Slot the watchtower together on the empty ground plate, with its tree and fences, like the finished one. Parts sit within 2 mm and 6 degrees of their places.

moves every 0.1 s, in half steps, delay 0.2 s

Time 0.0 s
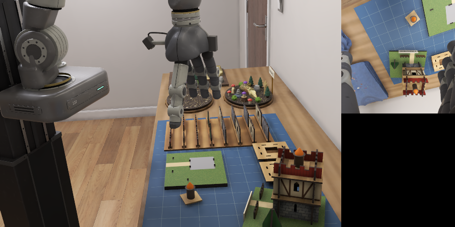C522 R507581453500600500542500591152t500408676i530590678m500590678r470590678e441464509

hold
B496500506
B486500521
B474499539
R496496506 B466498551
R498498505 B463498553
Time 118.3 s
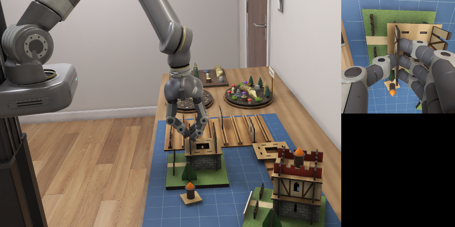C522 R506627515508600499600492495000t500487675i530508678m500508678r470509677e453491571

R499498498t500498500i500502500m500502500r500502500
R499482498t500497499i500504499m500503499r500503499
R503464503t500495500i500507500m500507500r500505500
R519454518t500487500i500514500m500514500r500512500e478490519
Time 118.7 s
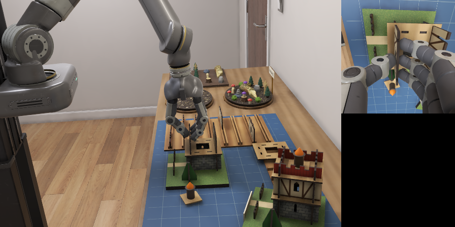C522 R506627515508600499600492495002t500485676i530510678m500510679r470511678e453491571

R539456535t500490500
R563472553t500493500r500509500
R577490565501498502500t500497500
R582502571
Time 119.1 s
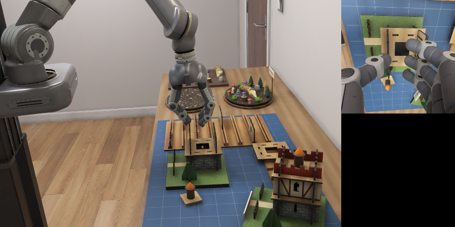C522 R512617520509600499599491495024t500475676i530522678m500523678r470522678e449489574

R582510571e523550533
R582514571500498500500e525556533
R582516571
R581520569
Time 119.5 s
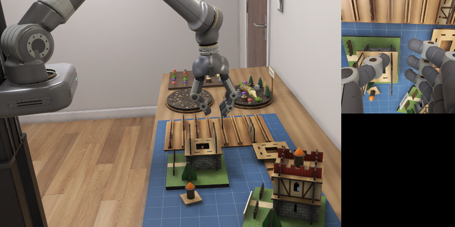C522 R530617536507600499600493496028t500473676i530524678m500525678r470524678e452498581

R580524568
R578530568502498499500
R575536565e537570505
R565542552
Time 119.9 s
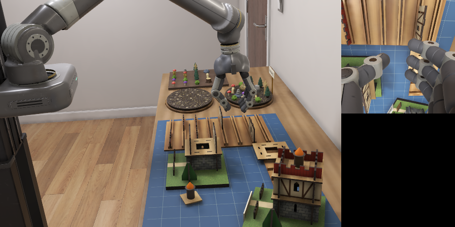C522 R548622552506600499600494496028t500473676i530524678m500525678r470525678e459510585

R550542539
R530538524
R516530511
R506520504
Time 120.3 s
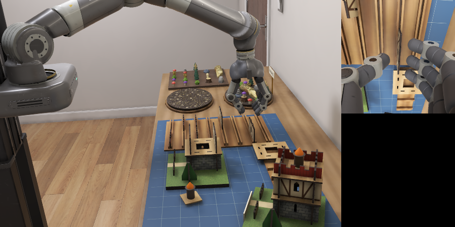C522 R561631563506600499600494497028t500473676i530524678m500525678r470525678e467525585

R502510499
hold
hold
R500500500
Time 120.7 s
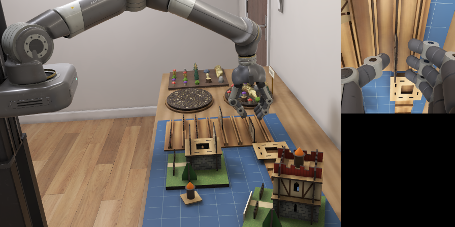C522 R562635564506600500600494497028t500473676i530524678m500525678r470525678e469529585

hold
R500502500t500504500i500496500m500495499r500497500
R498512501t500505500i500495500r500496500
R498522501m500495500
R500526500t500505500i500495500m500496500r500496500
R500524500t500505500i500495500m500496500r500496500
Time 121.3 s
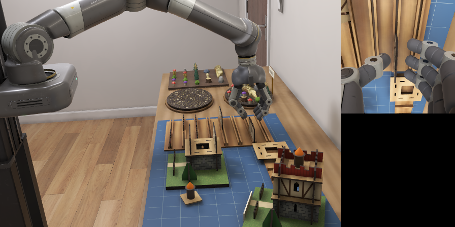C522 R562636564507600500600493497023t500476676i530522678m500522678r470523678e469529585

R499518498i500495500m500495500r500496500
R499510498t500504500i500495500m500496500r500496500
Rt500504500i500495500m500496500r500496500
Rt500504500i500495500m500495500r500496500
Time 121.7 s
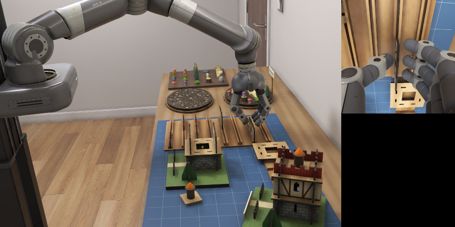C522 R562641564507600500600493497014t500480676i530517678m500518678r470519678e470532585

R500500500t500504500i500495500r500496500
Rt500504500i500495500m500495500r500496500
Rt500504500i500496500m500495500r500496500
Rt500499500i500500499r500496500
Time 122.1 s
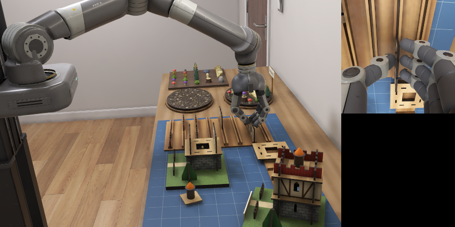C522 R562642564507600500600493497004t500485676i530511678m500512678r470514678e470532585

Rm500501500r500496501
R500498500t500502499i500498499m500499499r500501500
R500484500t500511496i500494498m500495498r500498498
R499468498500504500500t500518492i500490497m500490496r500494496
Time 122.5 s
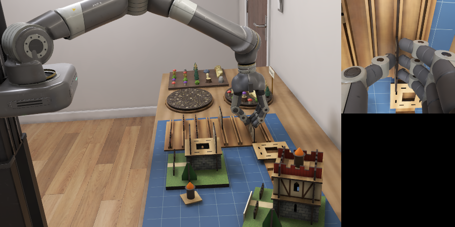C522 R562642564507600500600493497002t500485676i530510678m500510679r470510678e470532585

R495456493500514500500t500523489i500487495m500487495r500490495e487484510
R491448489499524498500r500489496e480478515
R486446482499530498500t500521490e478470514
R479446472499534498500
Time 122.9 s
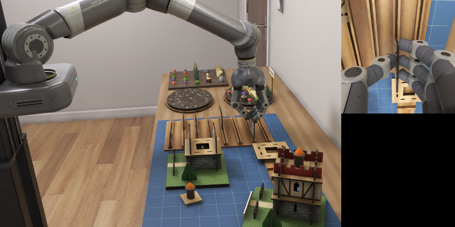C522 R561636563507600500599493492000t500487675i530508678m500509678r470510677e468529586

R476452465499534498500
R472456462499534498500
R471460458497534499500
R470462456497534499500
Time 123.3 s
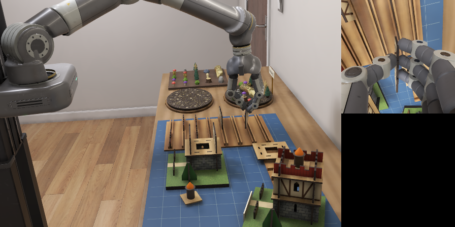C522 R558626559509600498595491471000t500487675i530508678m500509678r470510678e463522589

R467468455497534499500
R466470454497534499500e483490512
R466472454497534499500e487494510
R466472452497534499500e488492507
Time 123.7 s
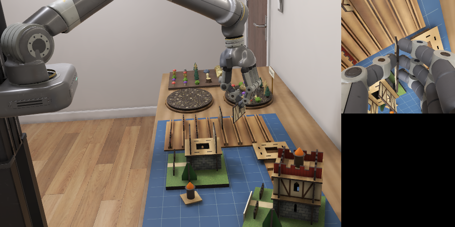C522 R550616548509599494582489444000t500487675i530508678m500509678r470510678e458516591

R465474450498534501500e492494506
R465478450498534501500
R465482450497534499500
R465482450497534499500
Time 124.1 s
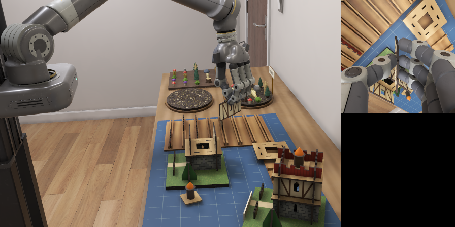C522 R544610538509599491567487427000t500487675i530508678m500509678r470510678e455514593

R464482448496532500500
R464486448496532502500
R465490450498534501500
R464492448497534499500
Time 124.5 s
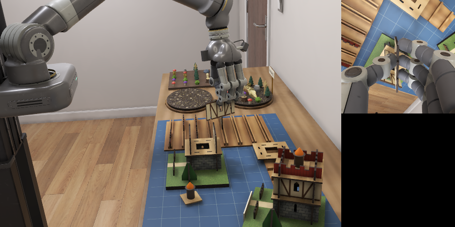C522 R535606525507599486543485411000t500487675i530508678m500509678r470510678e454514593

R461500447496534502500e512520501
R464504448496534502500e515526500
R472514456496530502500
R477520467498524501500
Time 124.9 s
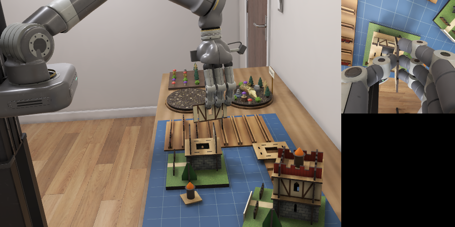C522 R526604514502599484518483403000t500487675i530508678m500509678r470510678e456515593

R486520482498518501500
R495518493498512501500
R499516498
R499510498
